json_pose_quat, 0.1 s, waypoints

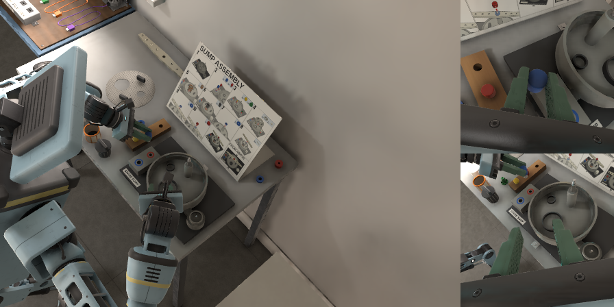R 371 -314 1117, 45 62 -64, 81 -58 1, 38. L 511 -56 954, 59 -50 -63, -65 -76 -1, 22. Base. Camera 19 -796 2271, 43 32 -84, 74 -67 12
{"right": {"position": [0.371, -0.314, 1.117], "rotation": [0.193, -0.804, -0.416, -0.379], "gripper": 0.038}, "left": {"position": [0.511, -0.056, 0.954], "rotation": [0.146, 0.847, -0.317, 0.402], "gripper": 0.022}, "base": [0.000, 0.000, 0.000]}

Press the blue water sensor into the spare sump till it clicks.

{"right": {"position": [0.371, -0.314, 1.118], "rotation": [0.188, -0.806, -0.413, -0.380]}, "left": {"position": [0.454, -0.084, 0.949], "rotation": [0.168, 0.831, -0.360, 0.389], "gripper": 0.001}, "base": [0.000, 0.000, -0.001]}
